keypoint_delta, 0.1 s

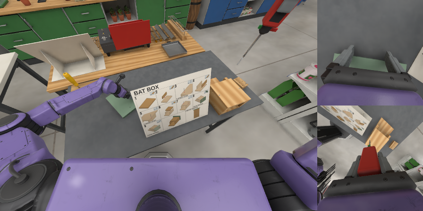R 346 111 387, 4 100 -3, 40 1 92, 46. L -206 611 447, 37 85 37, 71 1 -71, 90. Base. Head 0 60. Camera 636, 0 87 50, 100 0 0

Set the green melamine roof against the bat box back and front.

R499499500504500509496499490 L473501465497500522478500500 B500500500
